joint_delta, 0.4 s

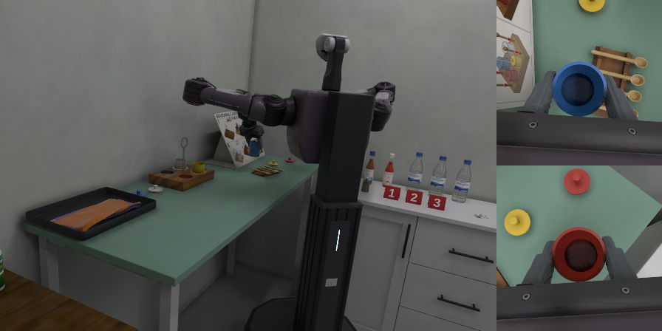R joints 113 40 -109 121 -69 -19 -15, 514 -115 140, 54 5 -84, 9 -100 0, 53. L joints 118 72 -116 131 -52 -1 -76, 456 169 134, 39 -39 -83, -70 -72 0, 53. Torso joints 712. Base. Camera -1274 655 489, 94 -25 -25, -23 -97 8

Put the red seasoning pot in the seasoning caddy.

R508525505557479494533490 L500500500500500500500490 B500500500
